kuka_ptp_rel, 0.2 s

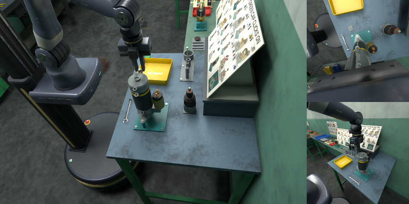R joints 9 23 89 -1 69 -102, 466 -67 256, -1 -1 -100, 100 5 -2, 16. Torso joints 529. Base. Camera 705 -664 793, -22 61 -76, 97 17 -14

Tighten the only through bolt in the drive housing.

PTP_REL {A1 -0.05, A2 0.06, A3 -0.12, A4 -0.27, A5 -0.01, A6 -21.62}
GRIP(0.1)
